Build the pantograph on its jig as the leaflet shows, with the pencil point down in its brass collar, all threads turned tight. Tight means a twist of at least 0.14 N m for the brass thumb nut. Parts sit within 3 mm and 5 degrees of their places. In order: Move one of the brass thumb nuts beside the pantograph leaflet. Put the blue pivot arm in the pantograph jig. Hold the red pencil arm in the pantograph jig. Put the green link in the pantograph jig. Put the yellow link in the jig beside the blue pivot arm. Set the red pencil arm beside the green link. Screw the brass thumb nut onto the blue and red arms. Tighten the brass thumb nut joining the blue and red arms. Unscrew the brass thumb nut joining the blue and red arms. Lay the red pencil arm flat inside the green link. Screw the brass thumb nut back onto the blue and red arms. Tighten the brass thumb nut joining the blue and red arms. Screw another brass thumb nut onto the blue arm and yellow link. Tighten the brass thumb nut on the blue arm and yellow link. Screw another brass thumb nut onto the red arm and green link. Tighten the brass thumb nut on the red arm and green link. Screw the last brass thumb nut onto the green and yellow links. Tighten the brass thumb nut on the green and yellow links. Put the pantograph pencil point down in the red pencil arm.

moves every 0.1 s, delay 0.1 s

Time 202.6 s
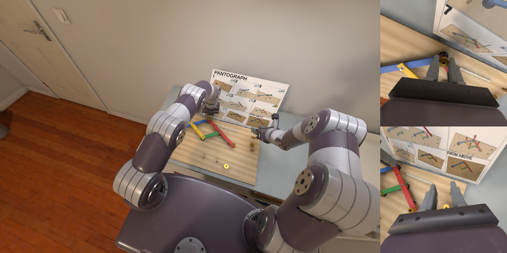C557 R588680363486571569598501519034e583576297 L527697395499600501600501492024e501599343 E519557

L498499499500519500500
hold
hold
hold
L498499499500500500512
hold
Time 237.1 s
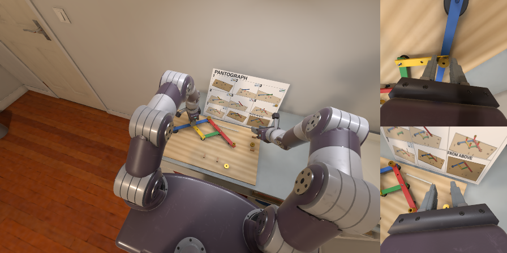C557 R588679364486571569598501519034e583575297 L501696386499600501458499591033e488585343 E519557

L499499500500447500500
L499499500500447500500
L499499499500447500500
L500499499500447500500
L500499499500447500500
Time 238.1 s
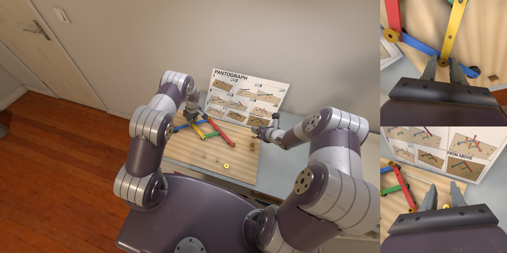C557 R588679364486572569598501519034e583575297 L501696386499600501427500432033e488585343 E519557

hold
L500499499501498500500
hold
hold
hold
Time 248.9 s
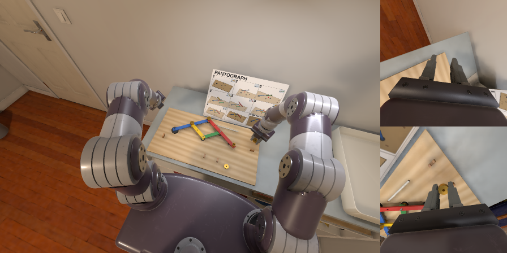C557 R587691351499600499568500427023e576577313 L453666401494578562572461557036e461571316 E519557

R452497520500484500500
R446497523500481501500
R443497525501480501500
R443497525501480501500
R447499522500481501500
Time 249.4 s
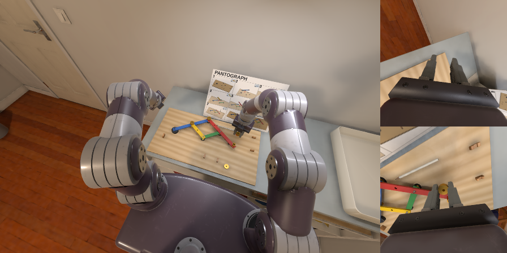C557 R563690361500600499587499450023e561580317 L453666401494578562572461557036e462571316 E519557

R459506516500486501500
R474514510501491501500
R488513505501495501500
R497507501
R501502499
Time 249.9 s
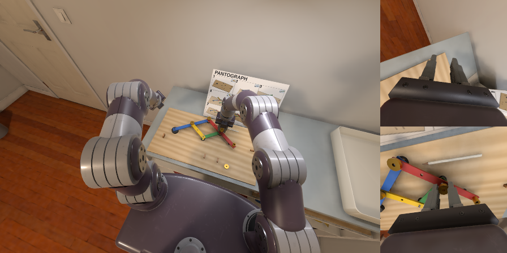C557 R545694369500600499596500471023e550588320 L453666401494579562572461557036e462571316 E519557

R501501499
hold
hold
hold
R500501499
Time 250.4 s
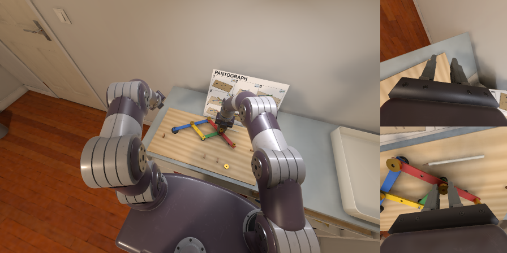C557 R544695369500600499596500471023e550589321 L453666401494579562572461557036e462571316 E519557

R499503499
R499505499
R500505499
R500504499
hold
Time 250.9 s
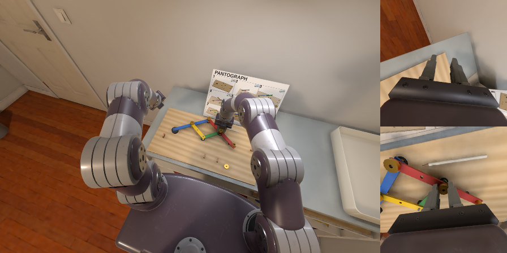C557 R544697369500600499596500471024e549591321 L453666401494578562572461557036e462571316 E519557

hold
hold
R501500499501523500500
R501499499501547500500
R501499499500557500500
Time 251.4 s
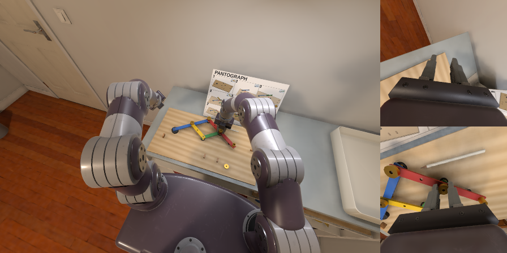C557 R544697370499600500587501451023e549591321 L453666401494578562572461557036e462571316 E519557

R500499498500557500500
R500499498500558500500
R500499498500558500500
R500499498499557500500
R500499498499557500500
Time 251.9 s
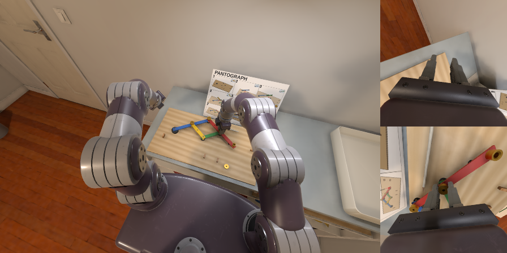C557 R544698369500600500502500400023e549590321 L453666401494579562572461557036e462571316 E519557

R500499498500558500500
R500499498500558500500
R500499498500558501500
R500499499500558501500
R499499499500558500500
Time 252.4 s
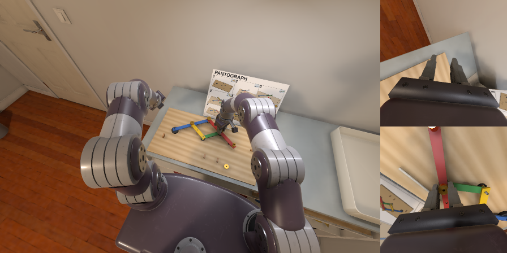C557 R544698369500600500415500448023e549590321 L453666401494579562572461557036e462571316 E519557

R499499499500557500500
R499499499500558501500
R499499499500558501500
R499499499500558501500
R499499499501557500500
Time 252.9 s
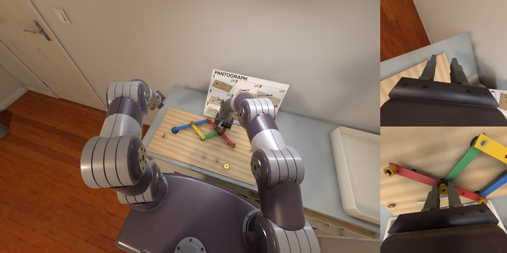C557 R544698369500600499412501548023e549591321 L453666401494579562572461557036e462571316 E519557

R500499499501557500500
R500499499500557501500
R500499499500558501500
R500499499500558500500
R500499499501558500500
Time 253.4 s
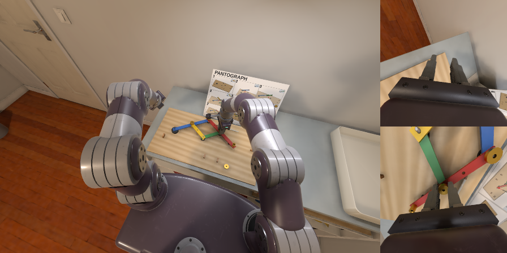C557 R544698369500600499496501600023e549591321 L453666401494579562572461557036e462571316 E519557

R500499499501558500500
R500499499500558500500
R500499500500554500500
R500499500500538500500
R501499499501521500510
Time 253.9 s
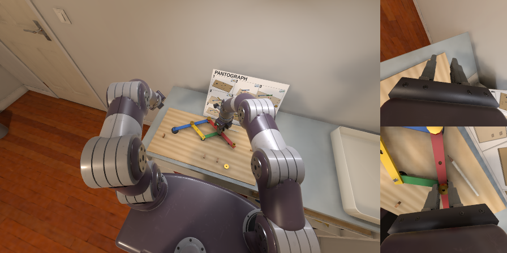C557 R544698369500600499582501557023e549591321 L453666401494578562572461557036e462571316 E519557

R501499499501509500500
hold
hold
R500499499500496500500
R500498499500477500500
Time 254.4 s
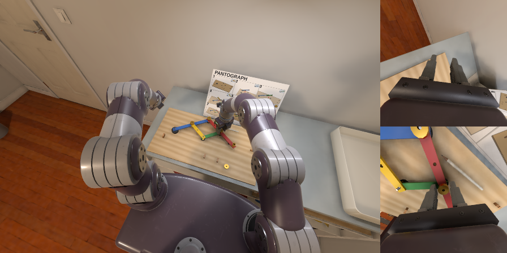C557 R544698370500600500588501547033e549591321 L453666401494579562572461557036e462571316 E519557

R500498499500455500500
R501498498500444500500
R501499498500442500500
R501499499500443500500
R500498499500443500500
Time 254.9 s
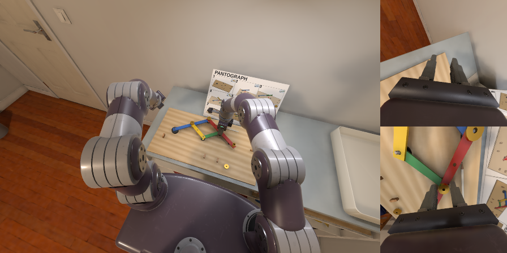C557 R544697369500600499524501597033e549591321 L453666401494579562572461557036e462571316 E519557

R500498499500442500500
R500498499500442500500
R501499499500443500500
R501499499500443500500
R501499498500442500500
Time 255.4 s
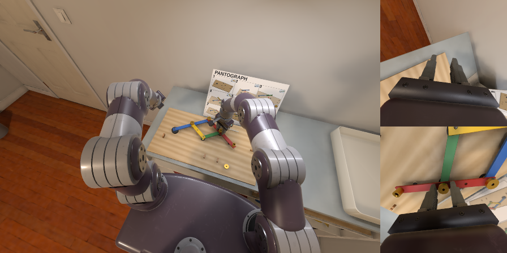C557 R544697369500600500429500570033e549591321 L453666401494579562572461557036e462571316 E519557

R500499498500442500500
R500499499500443500500
R500500499500442500500
R501500499500442500500
R501499498500443500500
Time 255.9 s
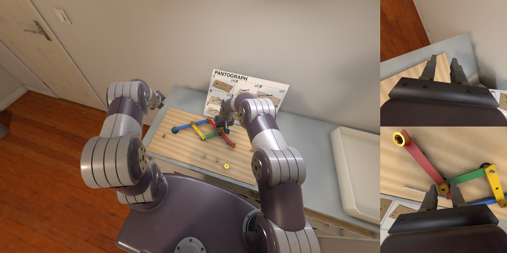C557 R544697369500600500404500473033e549590320 L453666401494579562572461557036e462571316 E519557

R501499498500443500500
R500499499500442500500
R500499499500442499500
R500499499500443499500
R501499499500443500500
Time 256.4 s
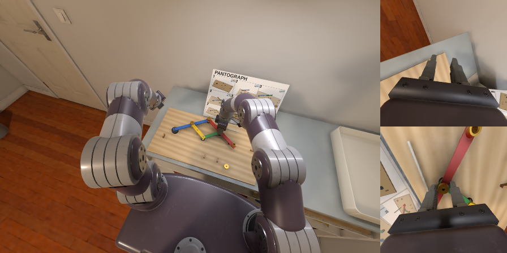C557 R544697369500600500475500403033e549591320 L453666401494579562572461557036e462571316 E519557

R501499499500443500500
R501499499500442500500
R500499498500442500500
R500499499500443500500
R500499499500446500500
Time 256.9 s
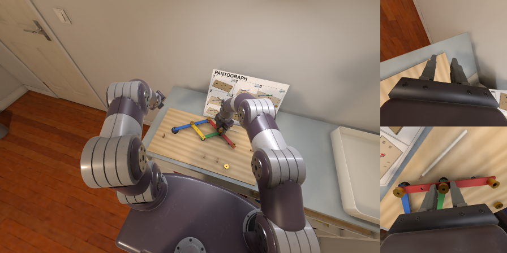C557 R544697369500600499571499429033e549591320 L453666401494579562572461557036e462571316 E519557

R501499499500461500500
R501499498500479500467
R501499499500492501500
hold
R500499499501500500500
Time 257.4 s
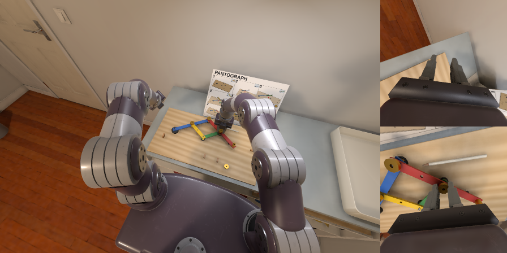C557 R544697369500600499596500471024e549591321 L453666401494578562572461557036e462571316 E519557

hold
hold
hold
R500499499500523500500
R500499499500547500500
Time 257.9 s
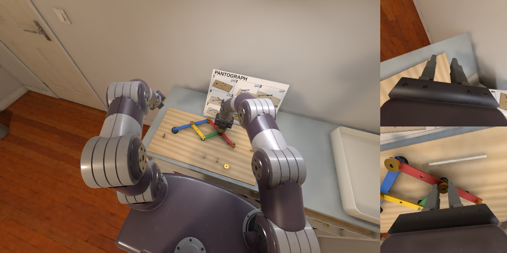C557 R544697369500600500595500468024e549591320 L453666401494579562572461557036e462571316 E519557

R501499499500557500500
R501499499500557500500
R501499499500558500500
R500499499501558500500
R500499499501558500500
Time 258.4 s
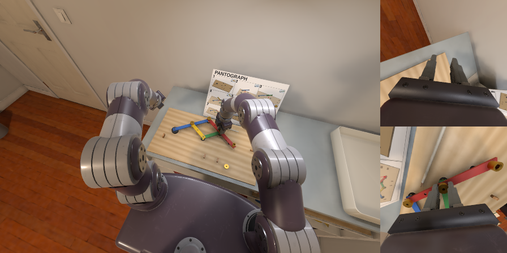C557 R544697369500600499522499402024e549591320 L453666401494579562572461557036e462571316 E519557

R500499499500557500500
R500499499500557500500
R500499499500558500500
R501500498500558500500
R500500498500558500500
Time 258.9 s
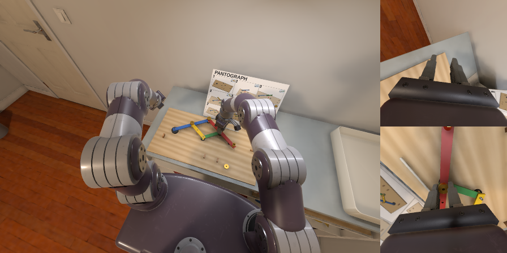C557 R544697369500600499427500432024e549591320 L453666401494579562572461557036e462571316 E519557

R500499499500558500500
R500499499500557500500
R500499498500557500500
R500499498501558500500
R500500498500558500500
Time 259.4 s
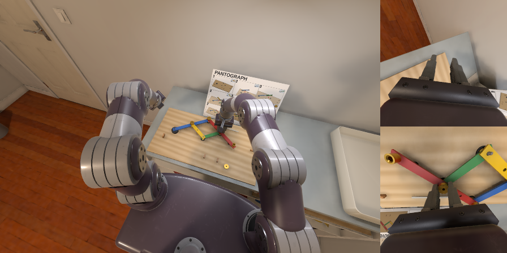C557 R544697369500600499404500528024e549591320 L453666401494579562572461557036e462571316 E519557

R500500499500557500500
R500500499500558500500
R499499498501558500500
R499499498501558500500
R499499499500558500500
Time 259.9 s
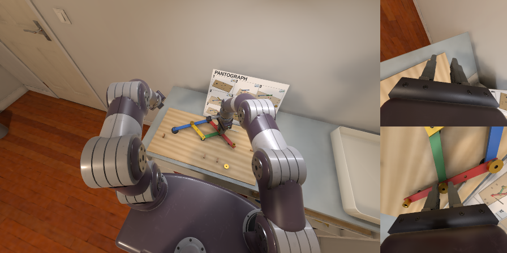C557 R544697369500600500476500597024e549591320 L453666401494579562572461557036e462571316 E519557

R499500499500557501500
R499500499501557500500
R500499499501558500500
R500499499500555500500
R500499499500539500500
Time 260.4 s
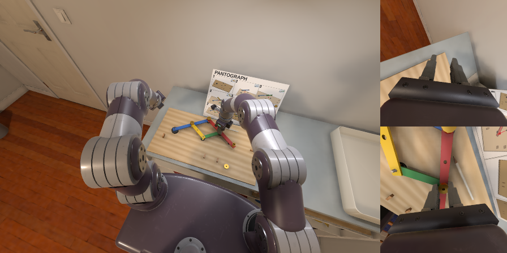C557 R544697369500600499572500570024e549591320 L453666401494578562572461557036e462571316 E519557

R500499499501521500510
hold
R500499499500502500500
hold
R500499499500496500500
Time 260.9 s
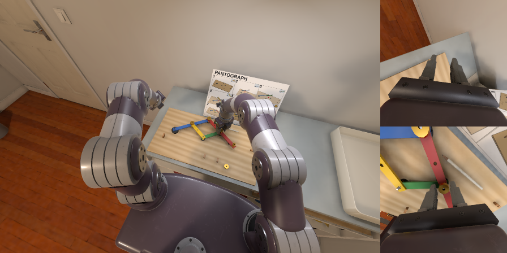C557 R544697369500600499588500547034e549591320 L453666401494579562572461557036e462571316 E519557

R501499499500477501500
R501499499500456501500
R501499499500445500500
R500499498501442500500
R500499498500442500500
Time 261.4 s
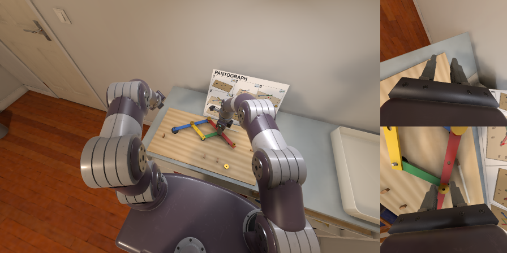C557 R544697369500600499544501590034e549591320 L453666401494579562572461557036e462571316 E519557

R500499499500442500500
R501499500500442500500
R501499499500443500500
R501499499500443500500
R500499499500442500500
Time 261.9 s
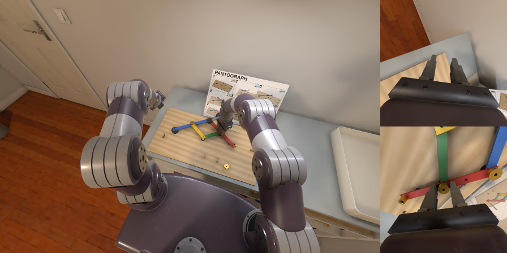C557 R544697369500600500445500583034e549591320 L453666401494579562572461557036e462571316 E519557

R500499499500442500500
R500499498500443500500
R501498499500443500500
R501499499500442500500
R501499499500442500500
